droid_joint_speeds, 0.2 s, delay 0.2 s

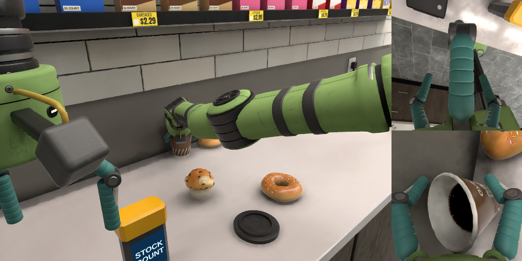R joints 68 25 86 35 86 30 63, 516 -772 69, 19 -80 -57, -91 8 -41, 94. L joints 107 2 -90 72 -74 96 -108, 473 -61 242, 0 0 -100, 0 -100 0, 102. Torso joints 761. Camera 311 92 406, 16 -92 -35, -99 -15 -6

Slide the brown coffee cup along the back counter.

[0.00, 0.00, 0.01, 0.01, 0.00, 0.00, -0.01, 0.22, 0.00, 0.00, 0.00, 0.00, 0.00, 0.00, 0.00, 0.00, 0.000]
